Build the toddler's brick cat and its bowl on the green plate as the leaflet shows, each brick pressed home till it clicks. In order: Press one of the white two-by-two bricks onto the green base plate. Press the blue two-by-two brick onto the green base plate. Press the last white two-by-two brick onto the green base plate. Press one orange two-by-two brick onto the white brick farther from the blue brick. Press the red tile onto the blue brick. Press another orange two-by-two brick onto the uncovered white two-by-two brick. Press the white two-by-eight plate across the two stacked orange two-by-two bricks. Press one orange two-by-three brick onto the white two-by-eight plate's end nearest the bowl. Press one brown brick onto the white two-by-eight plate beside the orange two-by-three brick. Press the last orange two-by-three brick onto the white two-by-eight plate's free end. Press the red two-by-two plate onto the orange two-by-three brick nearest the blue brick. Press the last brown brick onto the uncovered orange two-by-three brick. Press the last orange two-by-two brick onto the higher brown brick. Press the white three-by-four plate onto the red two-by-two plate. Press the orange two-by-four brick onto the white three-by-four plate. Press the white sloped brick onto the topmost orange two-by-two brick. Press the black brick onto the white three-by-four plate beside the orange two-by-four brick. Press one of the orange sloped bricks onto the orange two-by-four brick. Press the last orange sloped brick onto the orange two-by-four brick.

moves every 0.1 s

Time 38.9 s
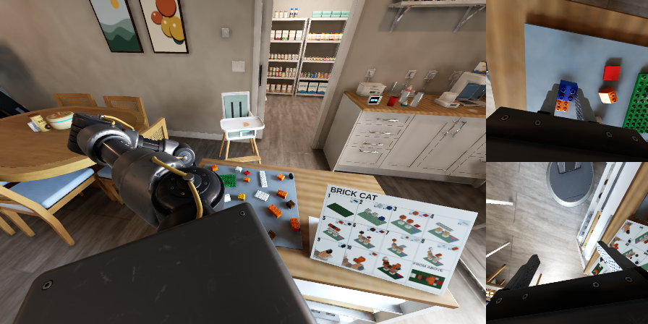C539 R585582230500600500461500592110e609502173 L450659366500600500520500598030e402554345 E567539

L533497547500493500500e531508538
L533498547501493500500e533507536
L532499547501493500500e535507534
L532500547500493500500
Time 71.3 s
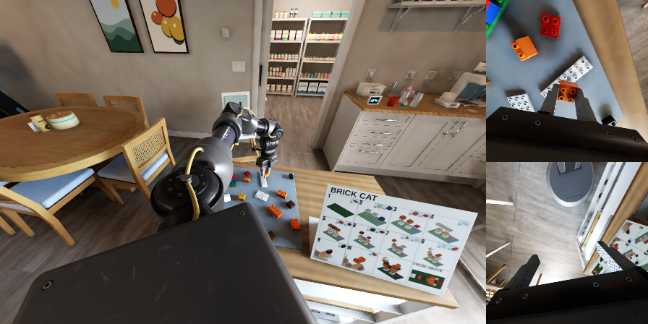C539 R585583230500600500461500592110e609502173 L528660421500600500582500557030e488560385 E567539

L443493496500516500500
L443494495499516500500
L443494496499516500500
L443494496500516501500
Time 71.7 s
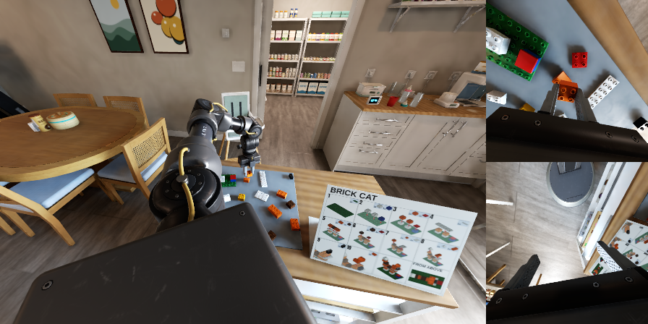C539 R585583230500600500461500592110e609502173 L505658419500600500593500537030e464558384 E567539

L443495497500516501500
L444495497500516500500
L447497497500514500500
L451499496500512500500
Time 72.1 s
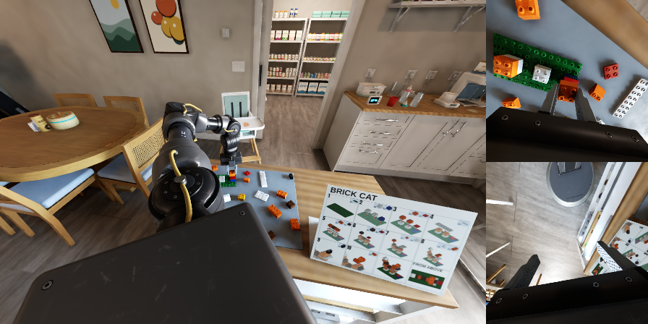C539 R585583230500600500461500592110e609502173 L481656418500600500599500515030e444558379 E567539

L462502497500509500500
L475505498
L487507499
L496507500500500501500
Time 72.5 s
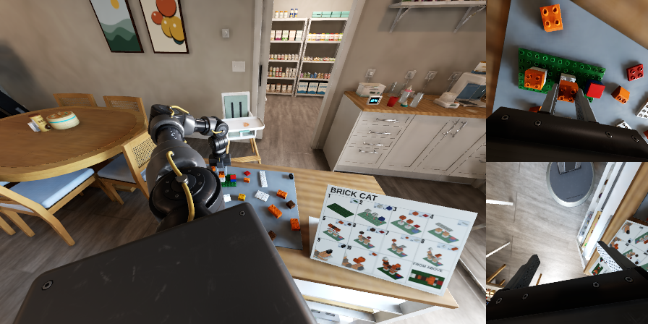C539 R585583230500600500461500592110e609502173 L469658417500600500600500507030e436559375 E567539

L500505501
hold
L500501500
hold
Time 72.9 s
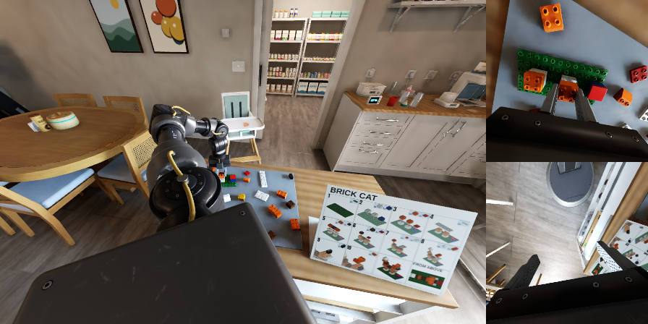C539 R585583230500600500461500592110e609502173 L469659417499600500600501507030e437559375 E567539

hold
hold
L501501500500501500500
L501503500
L500504500
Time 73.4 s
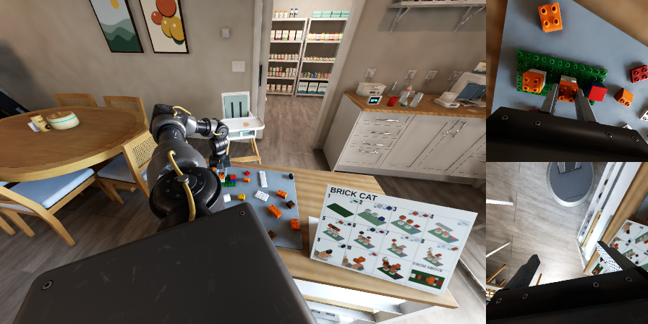C539 R585583230500600500461500592110e609502173 L469660417500600500600500506030e437559376 E567539

L500504499
L500504499
L500504500
L499505500
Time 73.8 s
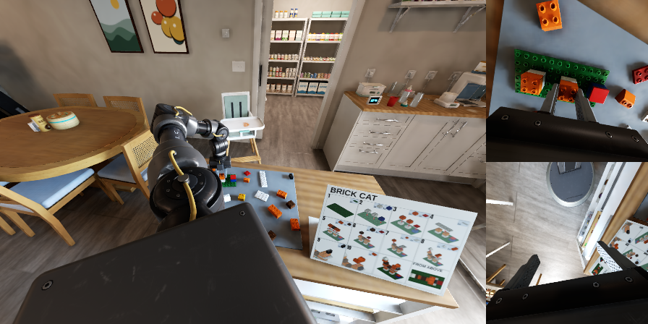C539 R585583230500600500461500592110e609502174 L469661417500600500600500506030e438559376 E567539

L499507500
L499509500
L499509500
L499510500
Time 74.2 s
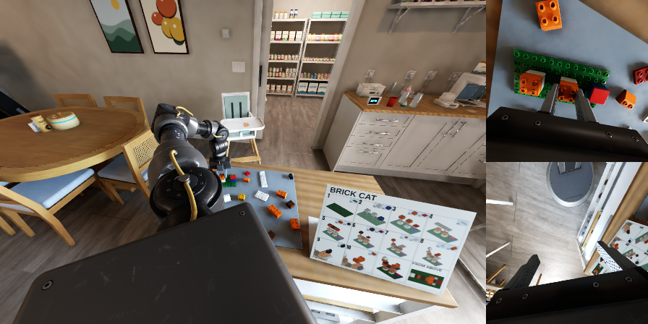C539 R585583230500600500461500592110e609502174 L469662418500600500600500506030e439559377 E567539

hold
hold
hold
L499505500
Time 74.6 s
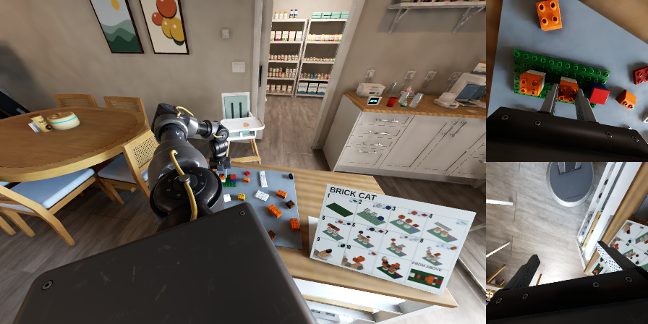C539 R585583230500600500461500592110e609502174 L469662418500600501600500506030e439559377 E567539

L499501500499500500513
L499499500
hold
L500499499
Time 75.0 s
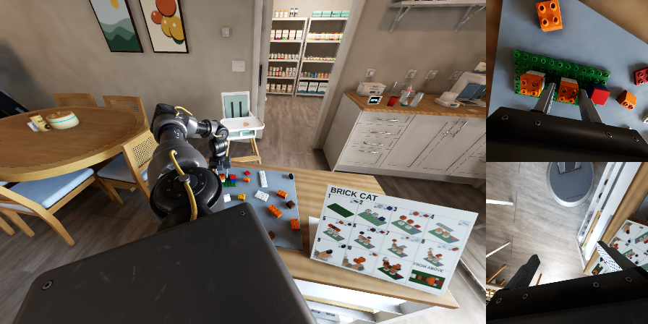C539 R585582230500600500461500592110e609502173 L469662417500600500600500506043e438559376 E567539

hold
hold
hold
hold
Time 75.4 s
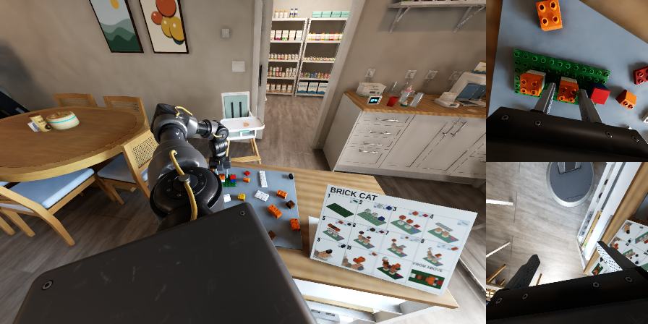C539 R585583230500600500461500592110e609502173 L469662417500600500600500506043e438559376 E567539

L501491500
L502481500
L509471500
L518468500
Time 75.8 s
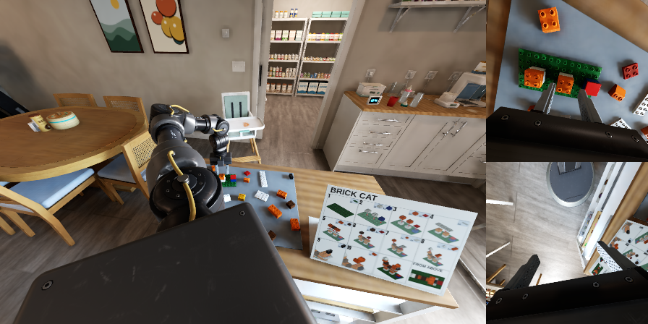C539 R585583230500600500461500592110e609502173 L472653417500600500600500506043e437558375 E567539

L534476501500501500500
L548488503
L555499504
L556506503500501501500
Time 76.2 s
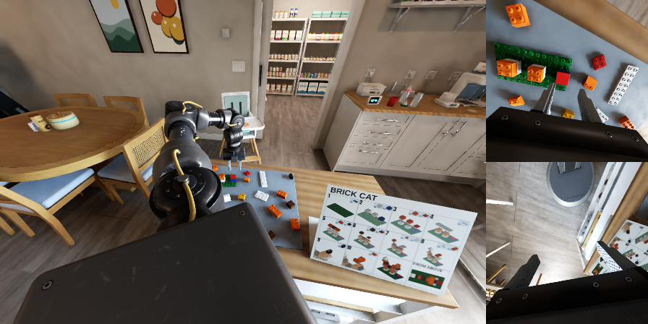C539 R585583230500600500461500592110e609502173 L491649418500600500600500505043e447557380 E567539

L555511502
L555513502500501500500e553500513
L553514502
L554513504500501499500
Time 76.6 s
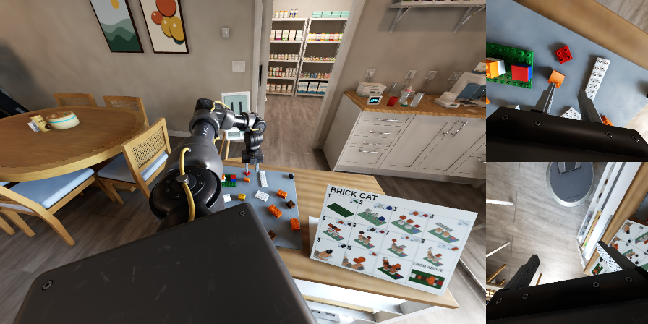C539 R585582230500600500461500592110e609502173 L514655420499600500600501504043e469558385 E567539

L546515502500501500500
L540514502
L527512501
L517509501
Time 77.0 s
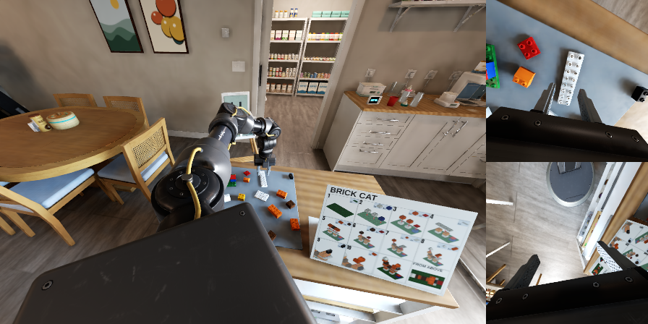C539 R585583230500600500461500592110e609502173 L529660420499600500600501503043e487561385 E567539

L507505500
hold
hold
hold
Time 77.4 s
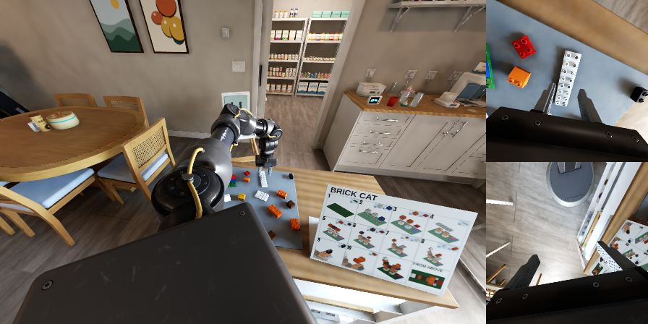C539 R585583230500600500461500592110e609502173 L530661420500600500600500503043e490562385 E567539

L499506502
L498513502
L497516502
L498513501
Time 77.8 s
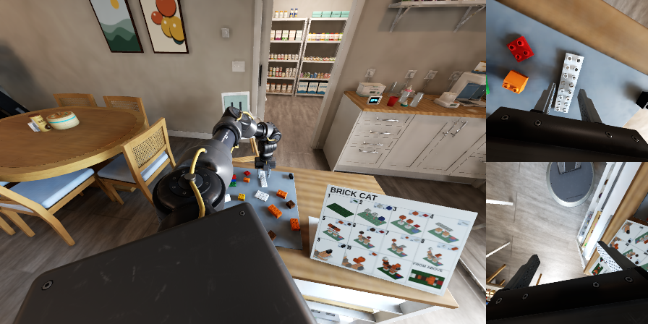C539 R585583230500600500461500592110e609502173 L529666421500600500600500503043e491565384 E567539

L500512500
L500510499
L500506500
hold
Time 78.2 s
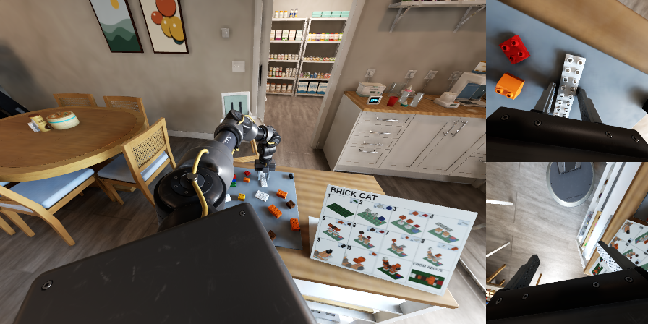C539 R585583230500600500461500592110e609502173 L529670421500600500600500503043e492567384 E567539

L500500500
L500500500500500500460
L500500500500500500460
L500500500500500500460
L500499499500500500469
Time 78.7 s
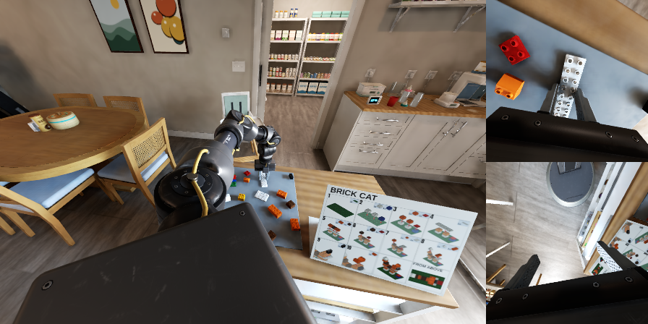C539 R585583230500600500461500592110e609502173 L529670421500600500600500503031e493568384 E567539

hold
hold
hold
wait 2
L498492499
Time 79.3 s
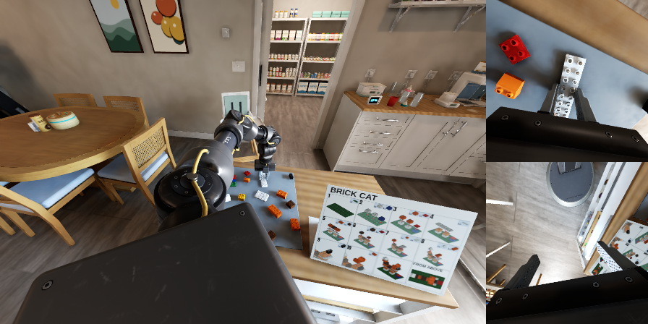C539 R585583230500600500461500592110e609502173 L529670421500600500600500503031e492567384 E567539

L495484496500501500500
L486480492500506499500
L478481489500511499500
L473485489500516500500
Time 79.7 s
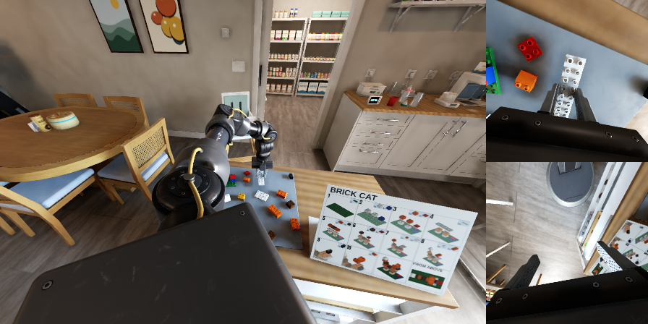C539 R585583230500600500461500592110e609502173 L524662418500600500600500495031e482562385 E567539

L472489490500518500500
L472492492499519500500
L473493494499520500500
L473494495500519501500
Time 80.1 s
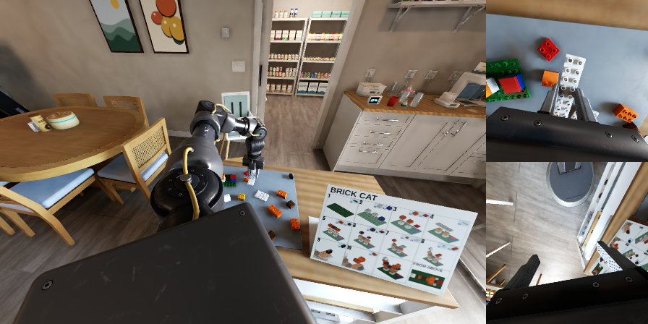C539 R585583230500600500461500592110e609502173 L512659415500600500595500467031e468559385 E567539

L472494495500519500500
L472494495500519500500
L473495496500519500500
L474495498500519500500
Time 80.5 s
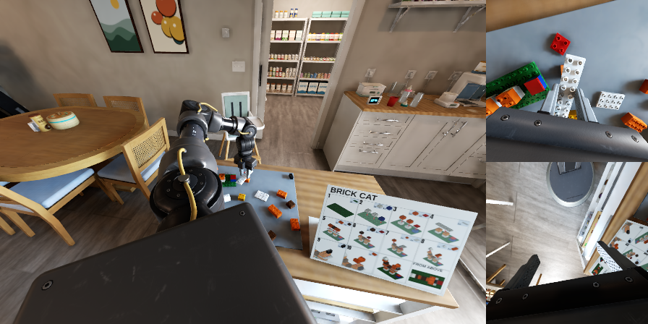C539 R585583230500600500461500592110e609502173 L501656413500600500582500442031e456558383 E567539

L473495498500519500500
L472495498500519500500
L473496499500519500500
L472496500500519501500
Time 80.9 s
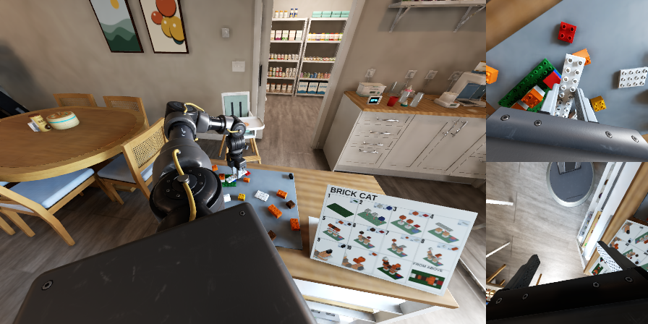C539 R585583230500600500461500592110e609502173 L489654412501600500563500422031e446558379 E567539

L472496500500520501500
L472496500500520500500e478503489
L473497501500519500500e479504490
L473497502500519500500
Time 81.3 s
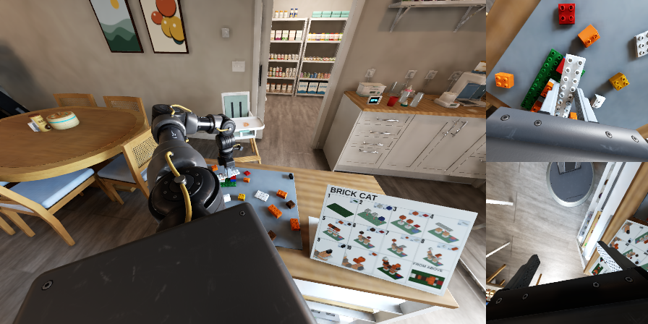C539 R585583230500600500461500592110e609502173 L478653413500600500538500407031e437559375 E567539

L472497504500519500500
L472498505500518500500
L473499506500516500500
L478502507500512500500
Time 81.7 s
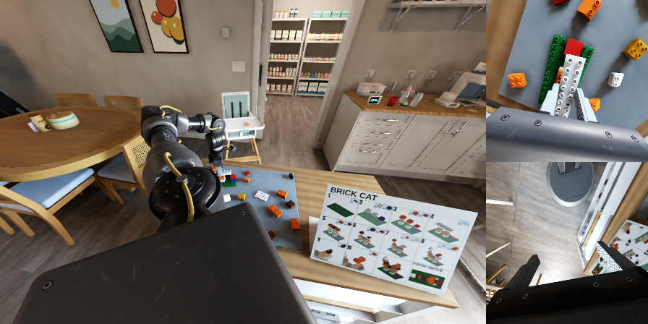C539 R585582230500600500461500592110e609502173 L466652415500600500513500401031e430558372 E567539

L482505507500507501500
L490507505
L497507501500501500500
L501505500
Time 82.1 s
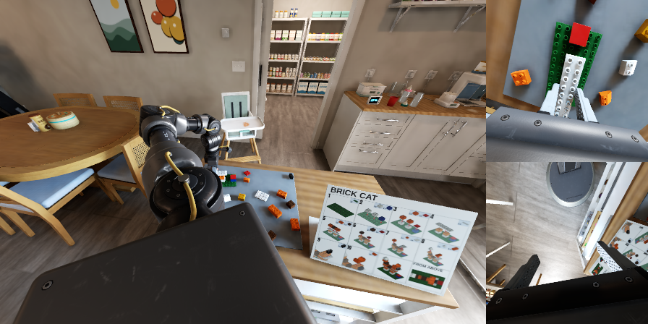C539 R585582230500600500461500592110e609502173 L461654417500600500506500400031e430558372 E567539

hold
hold
L500500500
hold
hold
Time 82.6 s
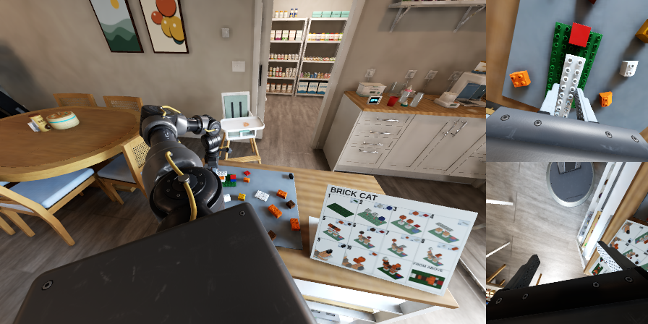C539 R585582230500600500461500592110e609502173 L461655417500600500506500400031e430558372 E567539

L500501499
L501502499
L501503500
L500503500
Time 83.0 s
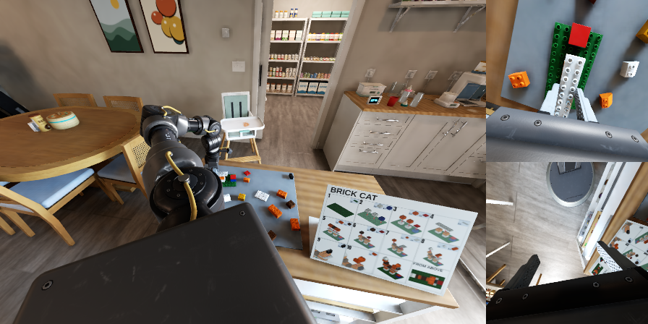C539 R585582230500600500461500592110e609502173 L462656417500600500506500400031e431558372 E567539

L500503500
L500504500
L500506500
L500509500
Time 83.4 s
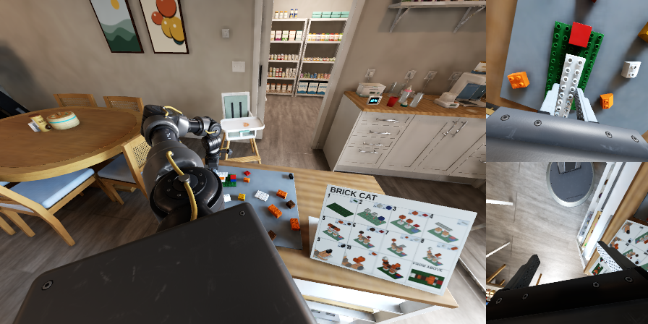C539 R585583230500600500461500592110e609502174 L462657417500600501506501400031e432558373 E567539

L500513500
L500516500
hold
L499511500
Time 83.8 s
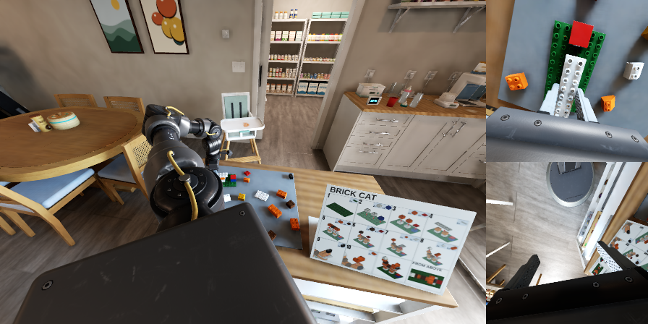C539 R585583230500600500461500592110e609502174 L462659418500600501506501400031e432558374 E567539

hold
hold
L499504500
L499500500499500500513e497503497
L499499500
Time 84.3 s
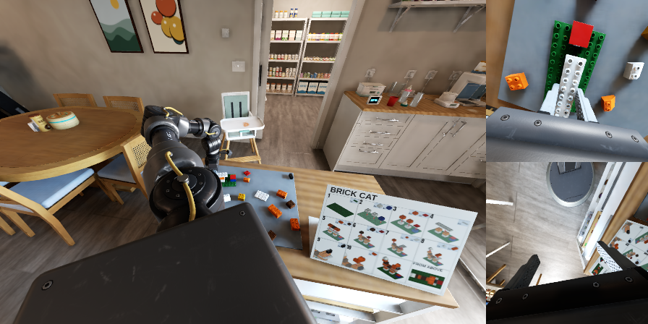C539 R585582230500600500461500592110e609502173 L461659417500600500506500400031e432559372 E567539

hold
hold
hold
hold
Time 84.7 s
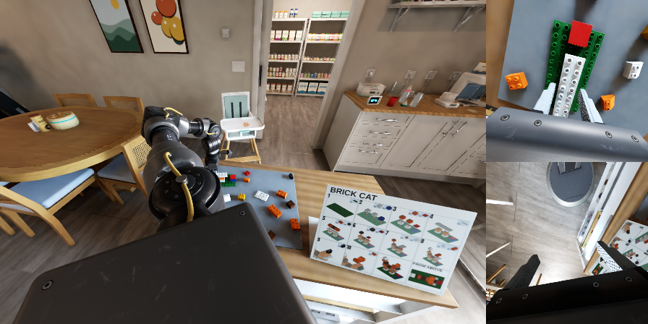C539 R585583230500600500461500592110e609502174 L461659417500600500506500400044e431559373 E567539

hold
L504493501
L509485501
L523483499500503500500
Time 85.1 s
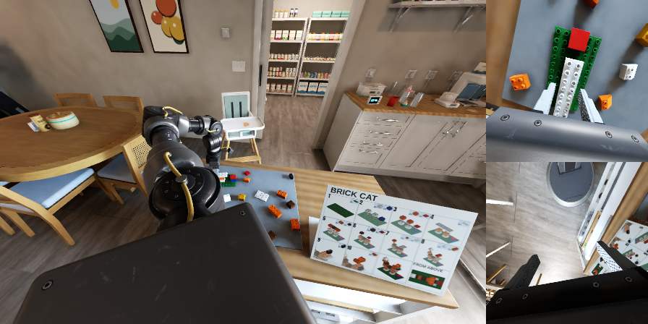C539 R585583230500600500461500592110e609502173 L464655417500600500506500400044e432559372 E567539

L538487498500506500500
L550492496500509500500
L554498493500510501500
L556501490500511500500
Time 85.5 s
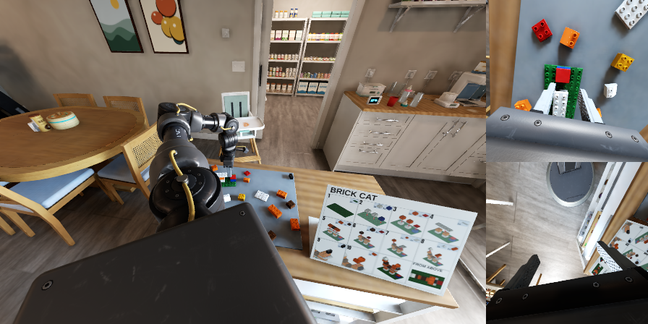C539 R585583230500600500461500592110e609502173 L485652415500600500493500400044e442558378 E567539

L556502488500512500500
L556503486500512500500
L555504485500511500500
L554505484500511500500
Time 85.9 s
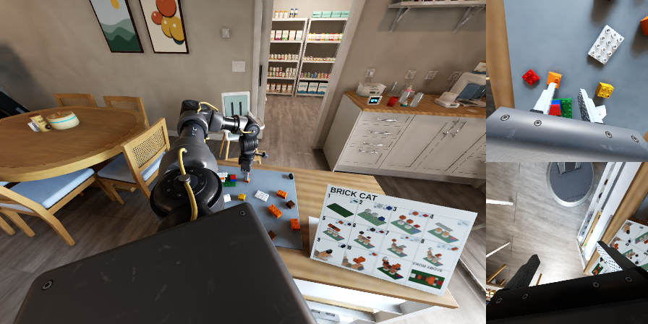C539 R585583230500600500461500592110e609502173 L508654409500600500476500403044e458558383 E567539

L555505483500512499500e544498508
L554506481500512499500
L553506480500512500500
L551507478500511500500
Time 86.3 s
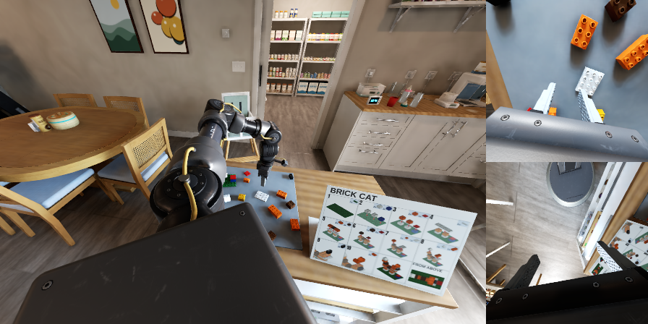C539 R585583230500600500461500592110e609502174 L531657401500600500460500409044e477558385 E567539

L551506477500511500500
L546507477500510500500
L538507479500508500500
L526507484
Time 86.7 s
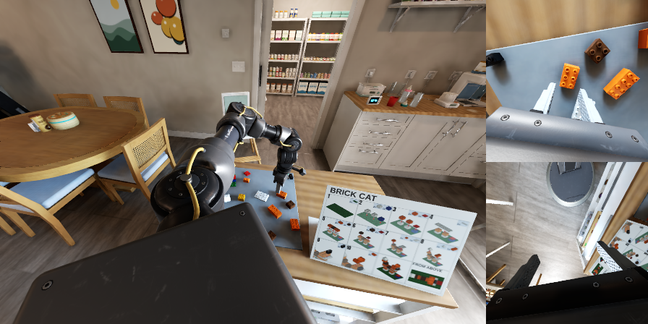C539 R585583230500600500461500592110e609502174 L549660392499600500448500415044e495561384 E567539

L515506488
L506504494
hold
L500500500
hold
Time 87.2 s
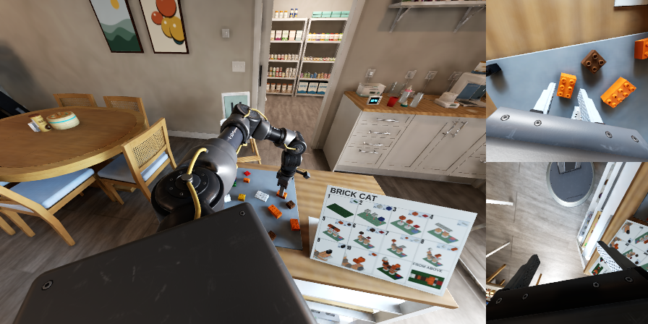C539 R585583230500600500461500592110e609502173 L552662390500600500448500414044e499562383 E567539

L500501500
L499506501500501500500
L498511502
L498512502
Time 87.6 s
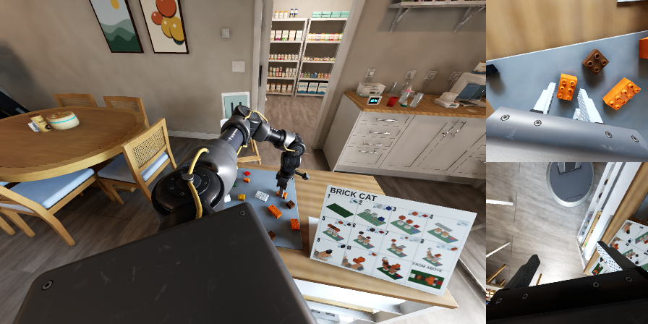C539 R585583230500600500461500592110e609502174 L551665391500600500447500415044e500563383 E567539

L499511501e503502499
L500510500
L500509500
hold
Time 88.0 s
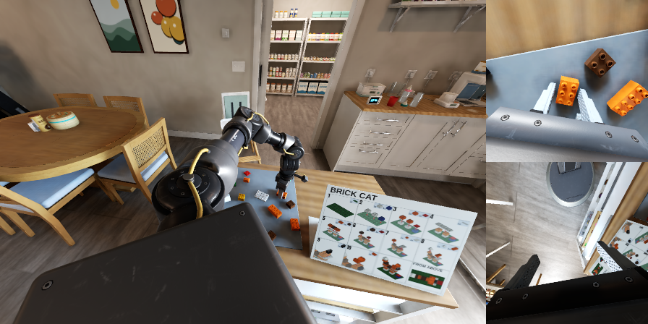C539 R585583230500600500461500592110e609502173 L551668391500600500447500415044e501564383 E567539

L500502500
hold
L500500499500500499460
L500499499500500500460
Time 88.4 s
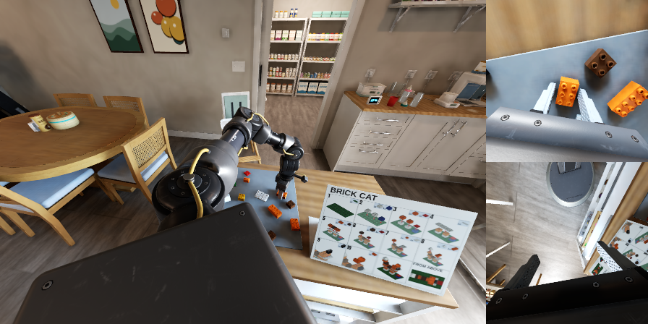C539 R585583230500600500461500592110e609502173 L551669390500600500447500415039e501564382 E567539

L499499500500500500460
L500500500500501500469
hold
L500500500500500500500
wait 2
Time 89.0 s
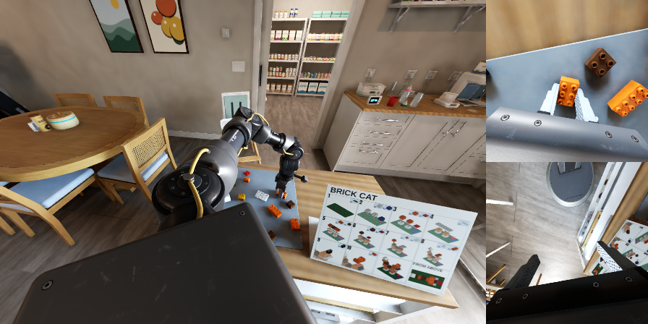C539 R585583230500600500461500592110e609502173 L551668391500600500447500415030e501564383 E567539

hold
hold
L496493501
L489487503500499500500
L477484508500496500500
